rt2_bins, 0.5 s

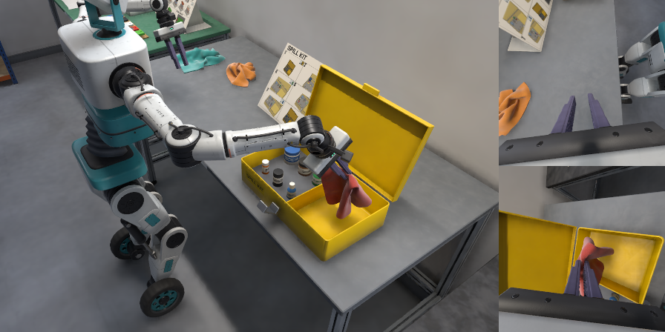R 452 -708 214, 59 0 -81, -81 -1 -59, 8. L 408 245 171, 8 -42 -90, -98 -18 0, 31. Base. Camera -256 -1285 994, 42 63 -65, 83 -56 -1

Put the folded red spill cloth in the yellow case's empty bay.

0 135 127 95 129 107 127 247 128 128 128 128 128 128 194 128 128 128
